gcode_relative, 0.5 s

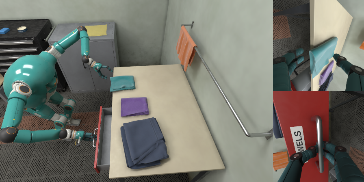R 622 -359 700, 90 19 -40, -39 -7 -92, 0, tips 0 -1 143, 12 3 145, -12 3 144. L 599 188 856, 78 -2 -63, 62 14 77, 79, tips 0 49 146, 12 -48 146, -12 -47 147. Base. Camera 1002 -843 1802, -9 67 -74, 99 13 0

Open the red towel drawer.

T1 G91 G1 X-60.6 Y-13.0 Z-0.3 A-0.6 B3.5 C-0.1 S0.0
T2 G91 G1 X0.3 Y0.1 Z0.6 A0.0 B0.0 C0.0 S79.9
